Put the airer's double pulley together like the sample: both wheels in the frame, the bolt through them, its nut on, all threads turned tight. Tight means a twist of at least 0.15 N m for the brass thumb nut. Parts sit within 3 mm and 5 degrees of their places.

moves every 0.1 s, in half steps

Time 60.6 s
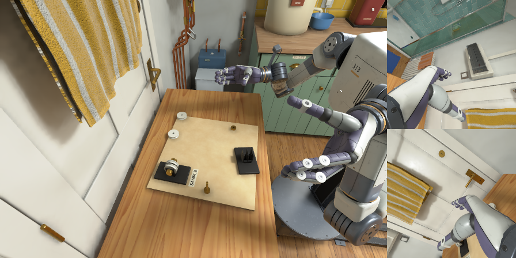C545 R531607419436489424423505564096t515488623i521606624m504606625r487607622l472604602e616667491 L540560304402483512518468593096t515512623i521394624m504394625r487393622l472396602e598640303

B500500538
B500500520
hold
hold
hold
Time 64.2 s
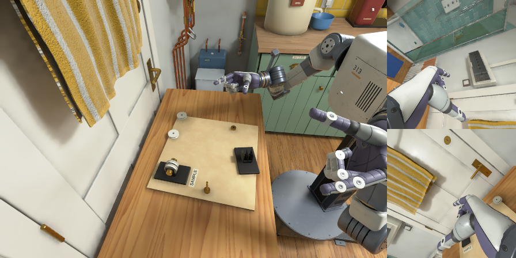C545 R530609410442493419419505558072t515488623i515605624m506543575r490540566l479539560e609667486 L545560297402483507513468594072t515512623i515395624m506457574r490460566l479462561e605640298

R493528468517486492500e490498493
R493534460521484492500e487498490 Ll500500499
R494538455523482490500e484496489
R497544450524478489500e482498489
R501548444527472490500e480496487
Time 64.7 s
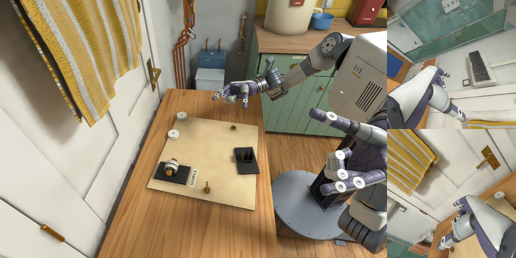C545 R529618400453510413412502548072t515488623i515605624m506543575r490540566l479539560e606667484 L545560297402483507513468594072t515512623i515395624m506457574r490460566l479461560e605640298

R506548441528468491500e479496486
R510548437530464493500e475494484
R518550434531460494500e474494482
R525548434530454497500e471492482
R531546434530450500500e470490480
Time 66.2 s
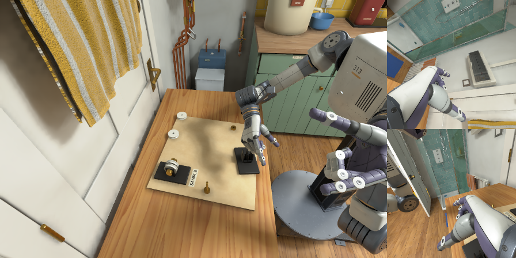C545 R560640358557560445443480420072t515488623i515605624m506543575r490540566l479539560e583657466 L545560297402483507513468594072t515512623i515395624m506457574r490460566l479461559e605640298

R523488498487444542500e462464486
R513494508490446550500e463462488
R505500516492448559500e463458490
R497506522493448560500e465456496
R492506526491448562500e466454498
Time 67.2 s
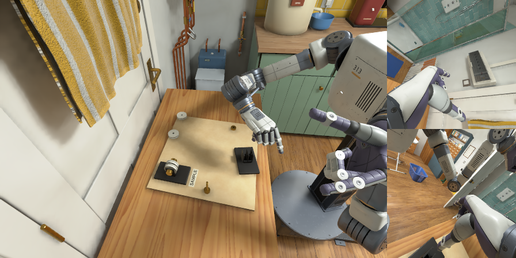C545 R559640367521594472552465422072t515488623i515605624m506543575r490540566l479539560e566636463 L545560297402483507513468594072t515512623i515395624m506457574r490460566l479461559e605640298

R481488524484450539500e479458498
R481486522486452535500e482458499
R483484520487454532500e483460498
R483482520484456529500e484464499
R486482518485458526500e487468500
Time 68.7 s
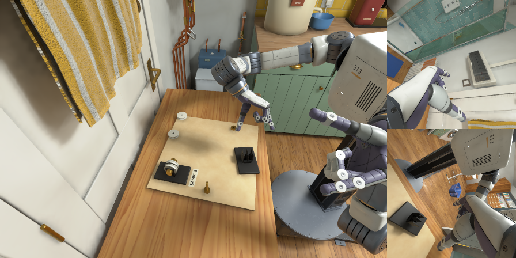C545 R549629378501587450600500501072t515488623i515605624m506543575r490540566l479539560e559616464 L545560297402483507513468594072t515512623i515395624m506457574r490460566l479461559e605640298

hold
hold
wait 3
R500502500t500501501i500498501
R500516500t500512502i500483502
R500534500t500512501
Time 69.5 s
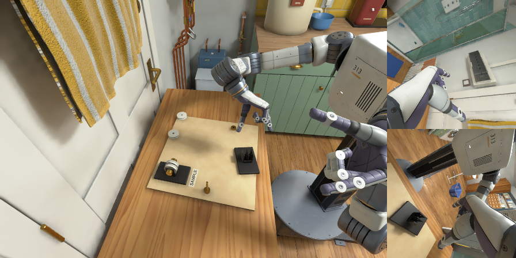C545 R549631378501587450600500501061t515493624i515594626m506543575r490540566l479539560e559617464 L546560297402483507513468594072t515512623i515395624m506457574r490460566l479461559e605640298

R500566500t500513501i500488500
R500588500i500491499
R500594500500498500500i500496500e514540509
R500580500t500503498i500495500
R500556500t500507499
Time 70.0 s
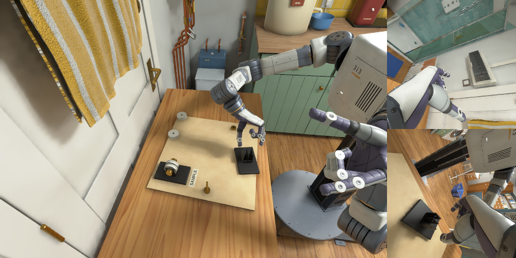C545 R549651378501587450600500502043t515506625i515583625m506543575r490540566l479539560e562626466 L545560297402483507513468594072t515512623i515395624m506457574r490460566l479461559e605640298

R501536502t500501500i500496500m500500499
R500516500t500512500i501485499m500500497r500500498l500501498
Rt500503500i500497500m500501500r499500500l500501499
Rt501514499i501491499m500500499r500500499l500501498
Rt500499499i500508500m500500502r500500501l500500501
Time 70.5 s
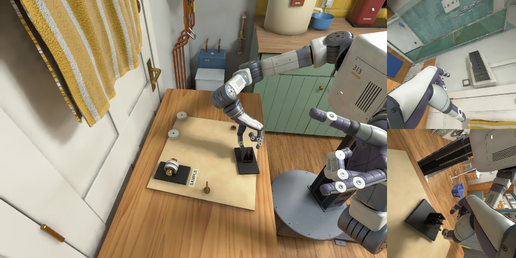C545 R549654378501587450600500502026t516518624i516572625m506544573r490540565l479540558e563628466 L545560297402483507513468594072t515512623i515395624m506457574r490460566l479461559e605640298

Rt500497500m500500501
Ri499508500
hold
hold
R498502501
R498506504
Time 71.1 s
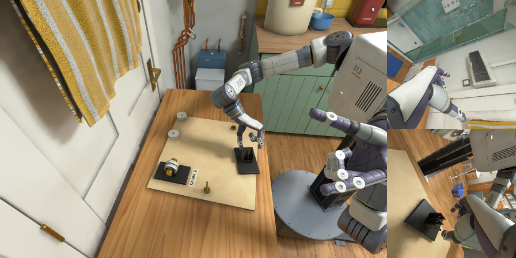C545 R549654378501587450600500502035t515512624i515581625m506544574r490540566l479539560e563628466 L545560297402483507513468594072t515512623i515395624m506457574r490460566l479461559e605640298

R496510505
R496510505
R496510505
R496510505
R496512505
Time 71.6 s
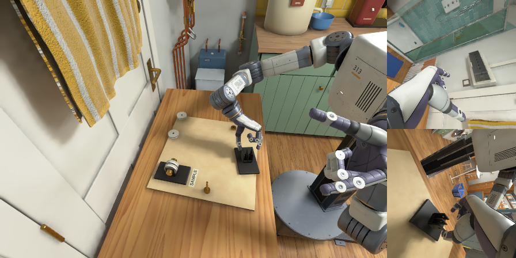C545 R549657379501587450600500502035t515512624i515581625m506544574r490540566l479539560e564629467 L545560297402483507513468594072t515512623i515395624m506457574r490460566l479461559e605640298

R496512505
R498512504
R498510501
R500512500
R500512500
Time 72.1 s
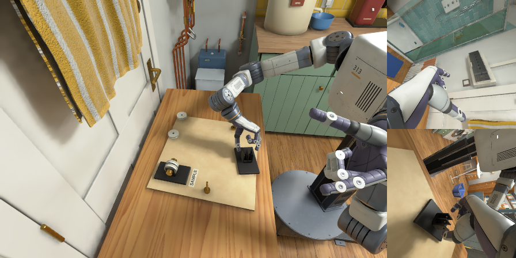C545 R548660380501587450600500502035t515512624i515581625m506544574r490540566l479539560e564630467 L545560297402483507513468594072t515512623i515395624m506457574r490460566l479461559e605640298

R500512500
R500512500
R500512500
R500512500
R500510500
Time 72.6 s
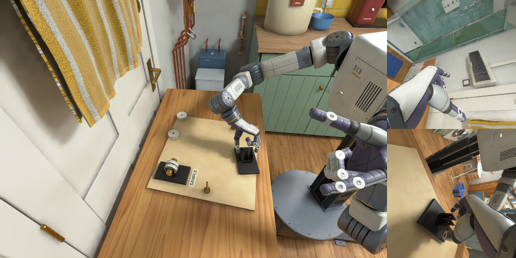C545 R548663380501587450600500502035t515512624i515581625m506544574r490540566l479539560e565631467 L545560297402483507513468594072t515512623i515395624m506457574r490460566l479461559e605640298

hold
R500502500
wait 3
Rt500506500i500495501
hold
Ri500495500
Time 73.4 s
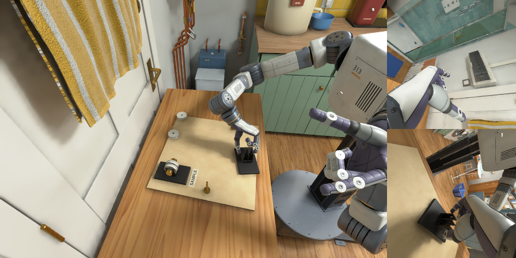C545 R548664380501587450600500502030t515516625i515578626m506544574r490540566l479539560e565632467 L545560297402483507513468594072t515512623i515395624m506457574r490460566l479461559e605640298

Rt500504500i500494500
Rt500504500i500494500
Rt500504500i500494500
Rt500504500i500493500
Rt500503499i500495499
Rt501515497i502484496m500500498r500500498l500500498
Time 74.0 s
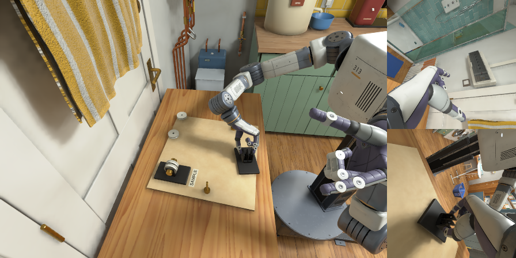C545 R548664380501587450600500502022t515520625i515570626m506544574r490540566l479539560e565632467 L545560297402483507513468594072t515512623i515395624m506457574r490460566l479461559e605640298

Rt502526493i504474491m500500497r500500497
Rt503532490i505469488m500500497r500500497l501500497
R500500500t502531490m500500497r500500497
Rt502532489i502469488m500500497r500500497l501501498
Rm500500497r500500497l501500498
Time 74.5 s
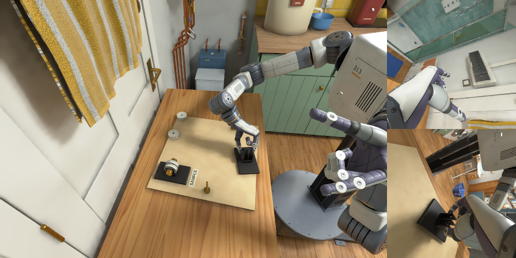C545 R548664380501587450600500501020t515522624i517569625m506544569r490540561l479540556e565632467 L545560297402483507513468594072t515512623i515395624m506457574r490460566l479461559e605640298

Rm500500497r500500497l500500498
Rt506531490m500500497l500500498
Rm500500497r500501497l500500498
hold
R499498498500506500500m500501497l500501498
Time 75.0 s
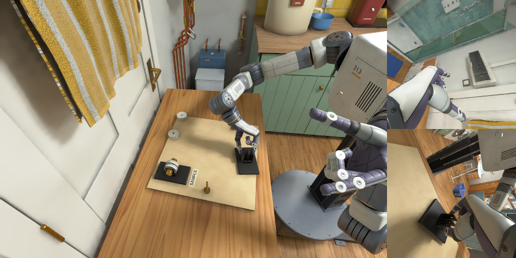C545 R548664380501587450600500502020t515522624i515569625m506544565r490541558l479540553e565632467 L545560297402483507513468594072t515512623i515395624m506457574r490460566l479461559e605640298

R497498500500514500500
R496498498500528500500r499501499
R493498498500544500500e513506540
R490498497500554500500
R489498496500558500500r500502499l500501499
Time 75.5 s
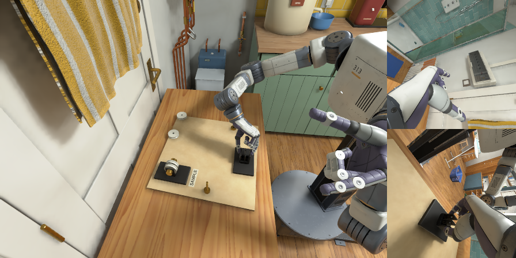C545 R546664379485587453595500470020t513522624i516569625m506545563r490542556l478541551e567633474 L545560297402483507513468594072t515512623i515395624m506457574r490460566l479461559e605640298

R492498493498560501500
R490498493498560501500t508532489i504469488
R491500492498558501500
R490500493500554500500
R491502494500548500500
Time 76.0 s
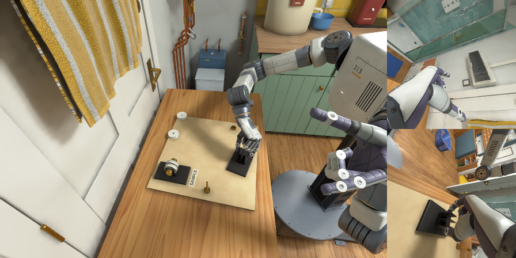C545 R544663378466587463573500432020t514522624i524569626m506545563r490543556l478542551e572636482 L546559297402482507513468594072t515512623i515395624m506457574r490460566l479461559e605640298

R488502494500540503500e504496515
R491500494500530503500t510532489i496469487
R495500496501518502500
R498500497501510502500
Rt509533489i505472490
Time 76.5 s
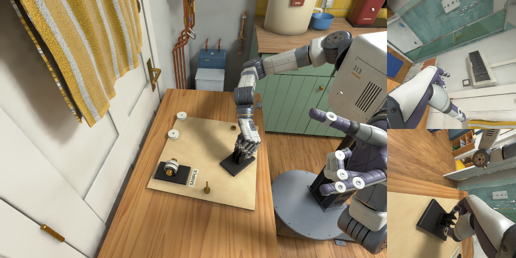C545 R542664377458587472556500417021t516521624i514568625m506545563r490543556l478542551e572635484 L545560297402483507513468594072t515512623i515395624m506457574r490460566l479461559e605640298

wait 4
Rt504517496i502485496
Rt499500500i500500501
Rt500498500i500502500
Rt501496500i500504500
Rt501491499i500510499m500499503r500499502l500499501
Rt500491500i500511500m500499506r500496504l501498505
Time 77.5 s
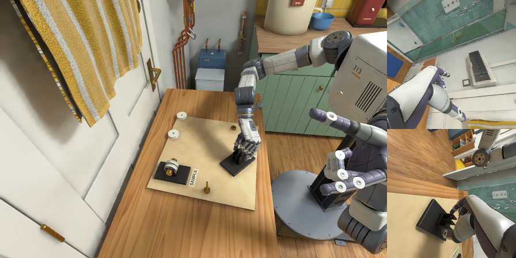C545 R542664377458586472556500417029t516515624i515574625m506544563r490543556l478542551e572635484 L545560297402483507513468594072t515512623i515395624m506457574r490460566l479461559e605640298

Rt499495500i500507500m500500506r500499505l500499504
Rt499500500m500500506r500499503l501498504
Rm500500505r500501504l501499504
Rm500500504l501499504
Rt500501500r500501503
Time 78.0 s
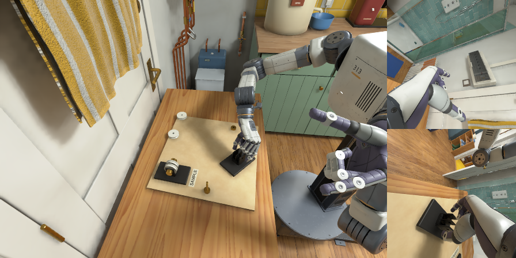C545 R542664377458586472556500417036t515511624i515581625m506544573r490541563l479539558e572635484 L545560297402483507513468594072t515512623i515395624m506457574r490460566l479461559e605640298

Rr500500502
Rm500500501l500500501
Rr500499501
Rr500499501
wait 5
R498482501
R495458504500502500500
R478426511498508501500
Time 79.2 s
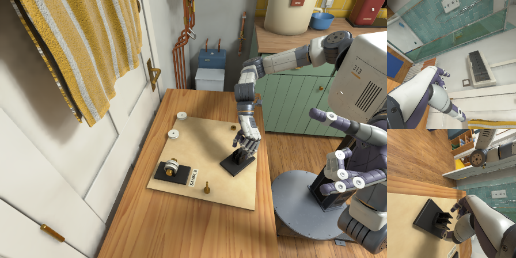C545 R541658378458586473555500416036t515512624i515581625m506544574r490540566l479539560e572634484 L545560297402483507513468594072t515512623i515395624m506457574r490460566l479461559e605640298

R458410521500514503500
R434410535500520503500
R415428546500526503500t500496500i500504500
R401452552499530506500
R395470554498532507500
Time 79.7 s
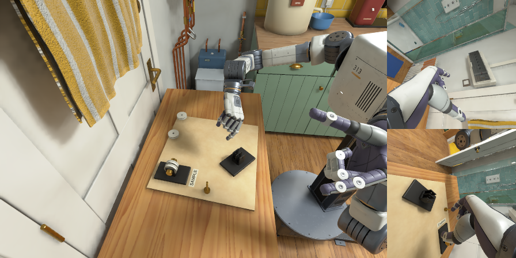C545 R521640388450585482536501407041t515509624i515585625m506544574r490540566l479539560e568624487 L545560297402483507513468594072t515512623i515395624m506457574r490460566l479461559e605640298

R392488556498534507500t500499500
R390498557499534508500
R390512557500534507500
R392524556499534506500
R398538554498532507500
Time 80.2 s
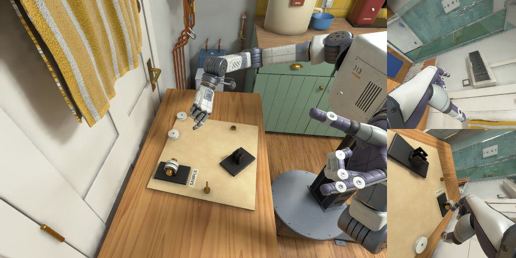C545 R493642404443582497507501400042t515508624i515585625m506544574r490540566l479539560e568623488 L545560297402483507513468594072t515512623i515395624m506457574r490460566l479461559e605640298

R400552553499532508500
R406566548500530507500
R418578541499526506500e498518481
R440584530499518506500
R460582520501512504500
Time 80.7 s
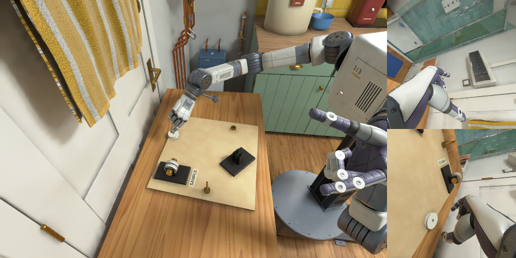C545 R473660415440579509486500401042t515508624i515585625m506544574r490540566l479539560e568627484 L545560297402483507513468594072t515512623i515395624m506457574r490460566l479461559e605640298

R480564510500506503500
R492544503
R498520501
hold
hold
hold
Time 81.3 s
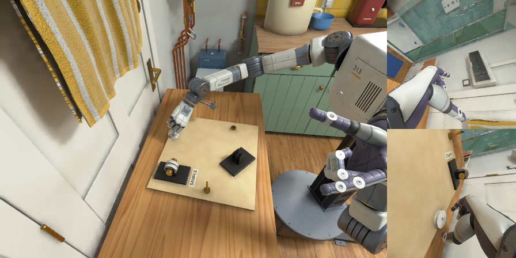C545 R471667416439579510484500401042t515508624i515585625m506544574r490540566l479539560e569631482 L545560297402483507513468594072t515512623i515395624m506457574r490460566l479461559e605640298

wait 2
R502502499
R502506499
R502510499
R499512498
R499512498502502499500
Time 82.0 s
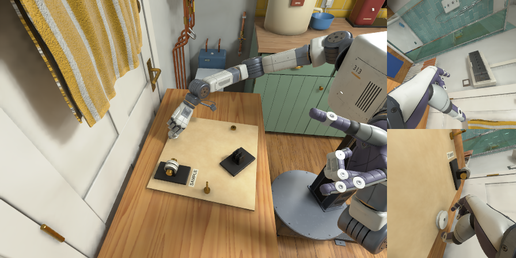C545 R471669416439579510484500401042t515508624i515585625m506544574r490540566l479539560e569631482 L545560297402483507513468594072t515512623i515395624m506457574r490460566l479461559e605640298

R502512499
R502512499500500500500
R502512499
R500512500
R500512500
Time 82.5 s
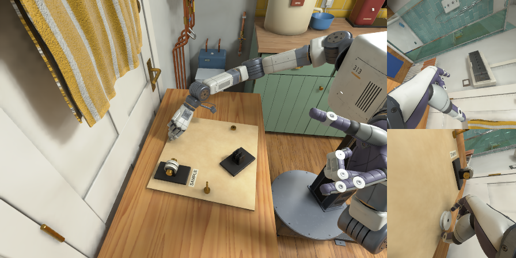C545 R472672416439579510483500401042t515508624i515585625m506544574r490540566l479539560e569632481 L545560297402483507513468594072t515512623i515395624m506457574r490460566l479461559e605640298

R500512500
R500508500
R500506500
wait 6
R498500501t500505500i500495500
hold
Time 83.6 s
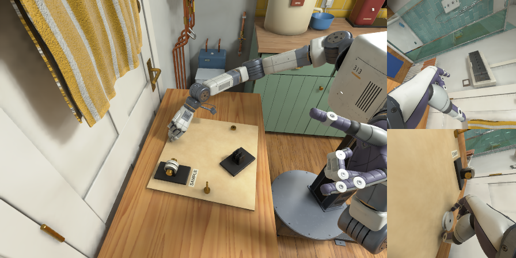C545 R472674416439579510483500401041t515509624i515585625m506544574r490540566l479539560e570633481 L546560297402483507513468594072t515512623i515395624m506457574r490460566l479461559e605640298

Rt500505500
Rt501504500i501495500
Rt501504500i501495500
Ri500495500
R500500500t500504500i500495500
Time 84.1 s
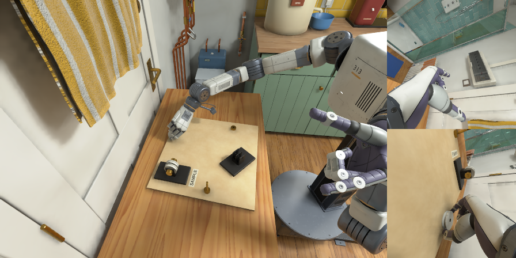C545 R472674416439579510483500401031t515515624i515578625m506544574r490540566l479539560e570633481 L546560297402483507513468594072t515512623i515395624m506457574r490460566l479461559e605640298

Rt500503500
Rt501513498i501487498m500500498r500500498l500501498
Rt502523496i503478495m500500497r500500497l501500497
Rt502526495i503475494m500500497r500500497l501501497
Rt502527494i503474493m500500497r500500497l501501497
Rm500500497r500500497
Rm500500497r500500497l500500498
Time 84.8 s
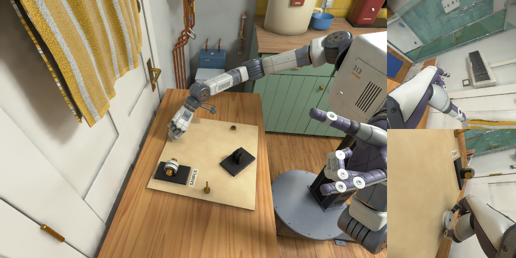C545 R472674416439579510483500401028t515517624i514575625m506544570r490540561l479540555e570633481 L545560297402483507513468594072t515512623i515395624m506457574r490460566l479461559e605640298

Ri504474493m500500497r500500497l500500498
hold
Rm500500497r500501498l500501498
hold
Rm500500497r499501498l500501498
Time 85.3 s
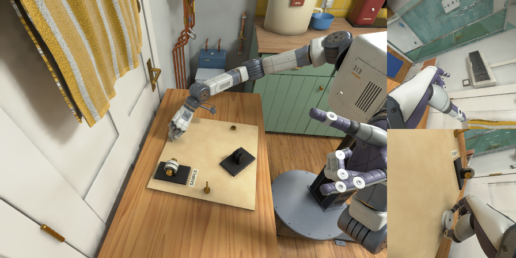C545 R471673416439579510483500401028t515517624i516575625m506544565r490541558l479541552e570633481 L545560297402483507513468594072t515512623i515395624m506457574r490460566l479461559e605640298

R502492499499500498500
R506474495498502494500
R519450488492506486500m500501499r500502499
R542428476484512472500
R562422463477516460500
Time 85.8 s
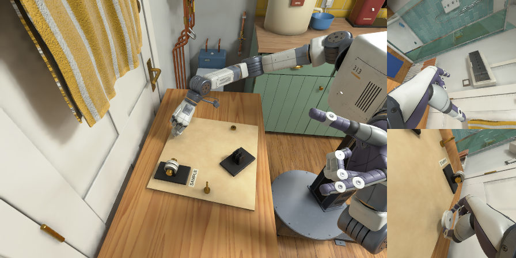C545 R476665414448585508479496402028t515517624i516575625m506545563r490543556l478541551e569630482 L545560297402483507513468594072t515512623i515395624m506457574r490460566l479461559e605640298

R573428458474520452500
R575442456472520449500
R575454456472520449500e497490502
R576462455472520449500
R578468457472522449500
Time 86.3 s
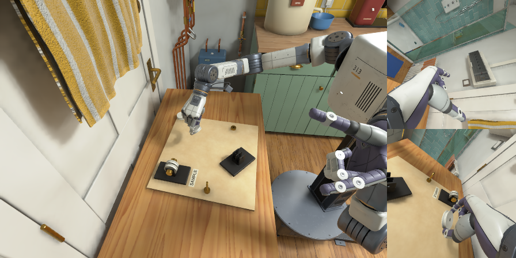C545 R496651402488599491459486410028t515517624i516575625m506545563r490543556l478541551e568627483 L545560297402483507513468594072t515512623i515395624m506457574r490460566l479461559e605640298

R579472456470522447500
R578478454470520447500
R578484454470520450500
R579488456472522449500
R579496456472522449500
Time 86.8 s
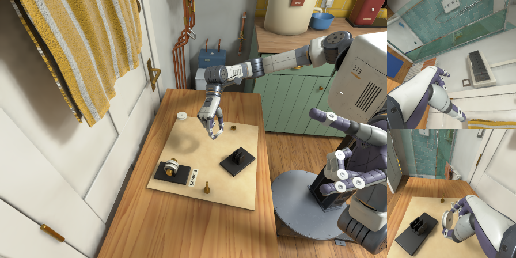C545 R520645388529587461435489425028t515517624i516575625m506545563r490543556l478541551e571633484 L545560297402483507513468594072t515512623i515395624m506457574r490460566l479461559e605640298

R582504453472520449500
R581518452471518452500
R572532456476516458500
R555540466482512469500
R533536478490508483500
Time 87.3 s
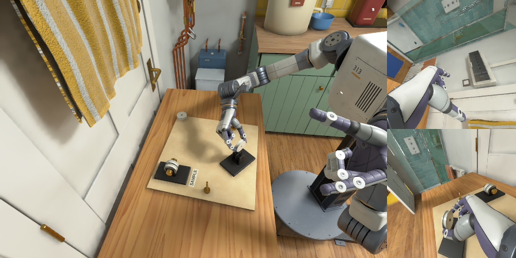C545 R538651376549563440423500437028t515517624i516575625m506545563r490543556l478541551e579646484 L545560297402483507513468594072t515512623i515395624m506457574r490460566l479461559e605640298

R514524489t503527493
R505512494499500498500
hold
hold
R500500503
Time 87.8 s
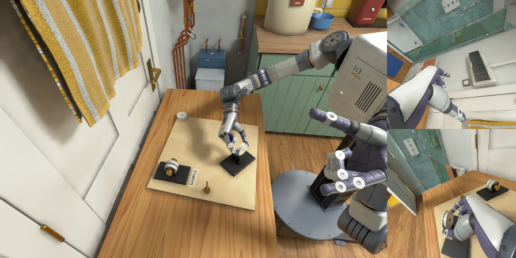C545 R539653375550562439422500437028t515518624i516576625m506545563r490543556l478541551e581648484 L545560297402483507513468594072t515512623i515395624m506457574r490460566l479461559e605640298

hold
hold
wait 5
Rt503526494
hold
R500502500
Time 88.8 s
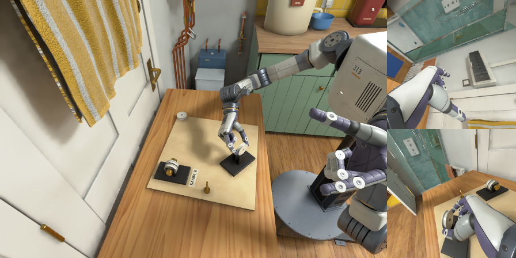C545 R539653375550562439422500437028t515517624i516575625m506545563r490543556l478541551e581648484 L545560297402483507513468594072t515512623i515395624m506457574r490460566l479461559e605640298

R500506500499502498500
R501512502
R501512504499502498500
R500512503e505500506
R500512500e502498503
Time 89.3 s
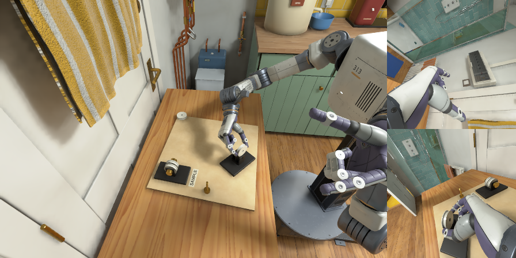C545 R539655376549561438421500438028t516517624i516575625m506545563r490543556l478541551e583649485 L545560297402483507513468594072t515512623i515395624m506457574r490460566l479461559e605640298

R500512500
R500512500
R500512500
R500512500
R500512500
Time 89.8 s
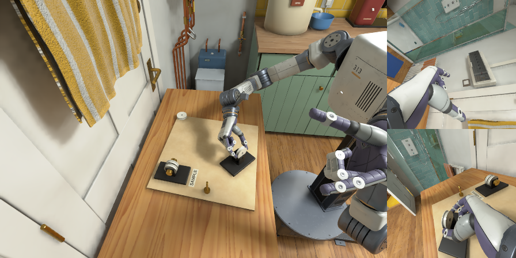C545 R539659376549561438422500438028t516517624i516575625m506545563r490543556l478541551e583650485 L545560297402483507513468594072t515512623i515395624m506457574r490460566l479461559e605640298

R500512500
R502512499
R500512500
R500512500
R500512500
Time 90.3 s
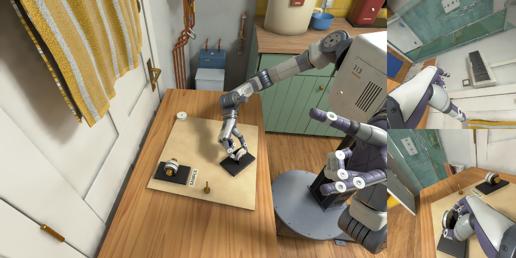C545 R539662376549561438422500438028t516517624i516575625m506545563r490543556l478541551e584651485 L545560297402483507513468594072t515512623i515395624m506457574r490460566l479461559e605640298

R500512500
R500512500
R500512500
R500512500
R501510502
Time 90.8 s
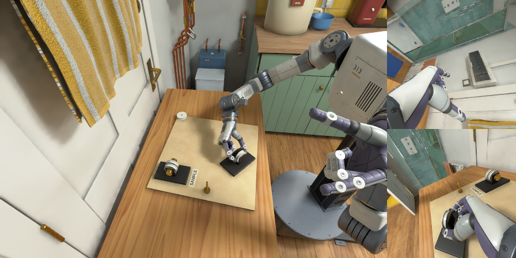C545 R539665376549561438422500438028t516517624i516575625m506545563r490543556l478541551e585652484 L545560297402483507513468594072t515512623i515395624m506457574r490460566l479461559e605640298

hold
hold
hold
Rt503523495i502477495
Rt501510499i501490499
Rt500499500i500501500
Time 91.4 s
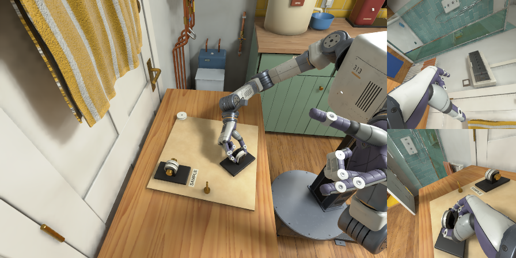C545 R539665376549561438422500438029t516517624i516576626m506545563r490543556l478541551e586652484 L545560297402483507513468594072t515512623i515395624m506457574r490460566l479461559e605640298

Rt499497500i500502500
Rt499496500i500504500
Rt499492500i500507500m500499504r500498504l500500502
Rt500494500i500507500m500499506r500499504l500499503
Rt500497500i500503500m500500506r500498507l501498506
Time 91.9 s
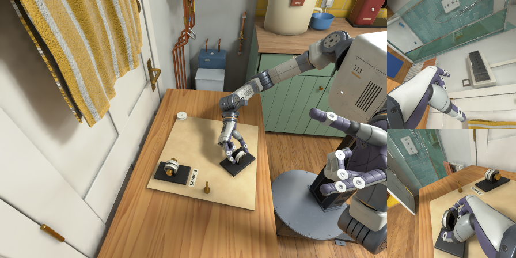C545 R539665376549561438422500438040t515509624i516584626m506544566r490542559l478541553e586652484 L545560297402483507513468594072t515512623i515395624m506457574r490460566l479461559e605640298

Rm500500506
Rt500501500m500500505r500500503l500500503
Rm500499504r500500502l500500502
Rm500500502r500500502l500500502
Rm500500501
Ri499499500r500500501
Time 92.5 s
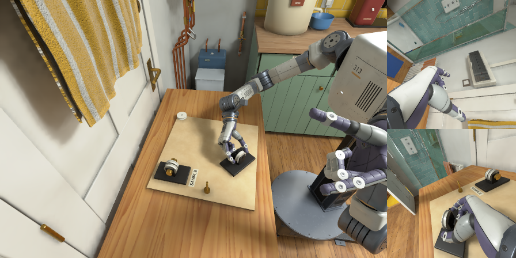C545 R539665376549561438422500438039t515510624i515584626m506544574r490541565l478539559e586652484 L545560297402483507513468594072t515512623i515395624m506457574r490460566l479461559e605640298

hold
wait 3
R492484509501498502500
R481468522504498505500
R459450546512496516500
R445446566522492529500
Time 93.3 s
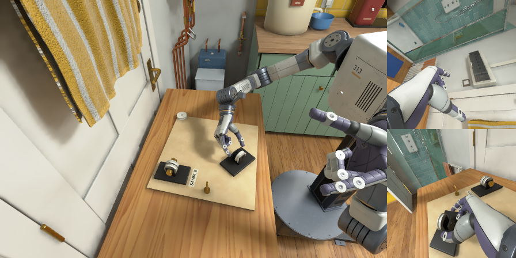C545 R534659382546567442423498436039t515510624i515583626m506544574r490541565l478540559e583648486 L545560297402483507513468594072t515512623i515395624m506457574r490460566l479461559e605640298

R430448583530488540500
R426462588534486545500t499499500i500502500
R424472589535486546500
R428482587536486545500t500499500
R428490587538486547500t500499500
